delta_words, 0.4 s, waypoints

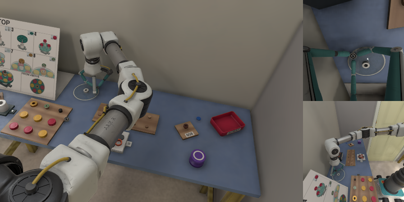R -209 786 847, -3 99 14, -79 6 -61, 24, tips 0 -19 167, 16 9 168, -16 9 167. Base. Camera 1573, 6 70 71, 100 -8 0

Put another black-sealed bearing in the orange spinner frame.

R down 2 close 6t500504500i497497500m503499500 B500500500
